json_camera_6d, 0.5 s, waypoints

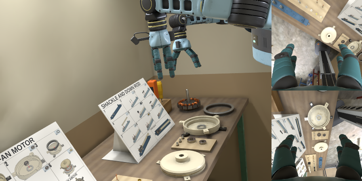R 236 -115 1578, 16 98 7, 85 -10 -52, 112, tips 19 -66 131, 19 66 131, -19 66 131, -19 -66 131. L 93 -67 1082, 16 95 27, -3 -27 96, 112, tips 19 66 131, 19 -66 131, -19 -66 131, -19 66 131. Base. Camera 677, -16 -95 -27
{"right": {"position": [0.236, -0.115, 1.578], "rotation": [0.508, -0.140, 0.850, 0.847, -0.102, -0.523], "gripper": 0.112, "thumb": [0.019, -0.066, 0.131], "index": [0.019, 0.066, 0.131], "middle": [-0.019, 0.066, 0.131], "ring": [-0.019, -0.066, 0.131]}, "left": {"position": [0.093, -0.067, 1.082], "rotation": [-0.987, 0.162, 0.014, -0.030, -0.267, 0.963], "gripper": 0.112, "thumb": [0.019, 0.066, 0.131], "index": [0.019, -0.066, 0.131], "middle": [-0.019, -0.066, 0.131], "ring": [-0.019, 0.066, 0.131]}, "base": [0.000, 0.000, 0.000]}

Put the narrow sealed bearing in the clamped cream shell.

{"right": {"position": [0.252, -0.022, 1.493], "rotation": [-0.513, -0.038, 0.858, 0.835, -0.255, 0.488], "gripper": 0.112, "thumb": [0.019, -0.066, 0.131], "index": [0.019, 0.066, 0.131], "middle": [-0.019, 0.066, 0.131], "ring": [-0.019, -0.066, 0.131]}, "left": {"position": [0.093, -0.067, 1.081], "rotation": [-0.987, 0.162, 0.013, -0.031, -0.268, 0.963], "gripper": 0.112, "thumb": [0.019, 0.066, 0.131], "index": [0.019, -0.066, 0.131], "middle": [-0.019, -0.066, 0.131], "ring": [-0.019, 0.066, 0.131]}, "base": [0.000, 0.000, 0.000]}
